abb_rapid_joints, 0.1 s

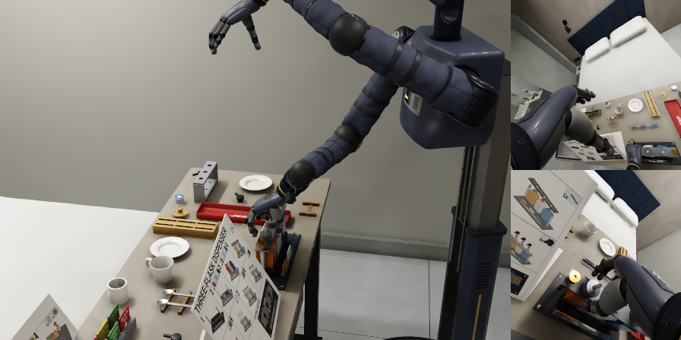R joints 28 5 -55 83 -10 -85 72, 531 -10 146, 0 0 -100, 95 -32 0, 48, tips 15 15 124, 24 78 125, 6 78 125, -10 41 66, -21 40 59. L joints 119 -6 -84 55 -101 91 -119, 591 -109 676, 0 0 -100, -100 0 0, 96, tips 15 12 123, 21 -106 124, 4 -106 125, -13 -107 122, -28 -104 102. Torso joints 890. Base. Camera 755 1642 1183, -11 -89 -45, -99 13 -2
T_ROB_R: MoveAbsJ [28.2,4.7,-54.9,83.4,-9.7,-84.8,72.3], vmax, fine, tool0;
T_ROB_R: g_MoveTo 47.7;
T_ROB_R: Set_thumb [14.9,15.3,124.4];
T_ROB_R: Set_index [23.6,77.7,125.0];
T_ROB_R: Set_middle [6.3,78.2,125.0];
T_ROB_R: Set_ring [-9.8,40.7,66.3];
T_ROB_R: Set_little [-21.5,39.5,59.3];
T_ROB_L: MoveAbsJ [118.7,-6.5,-83.9,55.3,-100.8,91.1,-118.8], vmax, fine, tool0;
T_ROB_L: g_MoveTo 96.0;
T_ROB_L: Set_thumb [15.0,12.0,123.1];
T_ROB_L: Set_index [21.1,-105.7,124.2];
T_ROB_L: Set_middle [4.0,-106.2,125.3];
T_ROB_L: Set_ring [-12.6,-106.9,121.5];
T_ROB_L: Set_little [-28.2,-104.4,102.2];
Set_torso [890.4];
Set_base [0.0,0.0,0.0];

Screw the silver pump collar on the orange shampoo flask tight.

T_ROB_R: MoveAbsJ [29.5,12.3,-57.7,87.7,0.7,-72.4,56.9], vmax, fine, tool0;
T_ROB_R: g_MoveTo 35.8;
T_ROB_R: Set_thumb [15.4,23.3,123.9];
T_ROB_R: Set_index [23.6,72.2,125.0];
T_ROB_R: Set_middle [6.3,72.7,124.5];
T_ROB_R: Set_ring [-9.8,40.7,65.3];
T_ROB_R: Set_little [-21.3,39.5,59.0];
T_ROB_L: MoveAbsJ [118.8,-6.9,-83.9,54.8,-100.8,91.1,-118.9], vmax, fine, tool0;
Set_base [0.1,0.0,0.0];
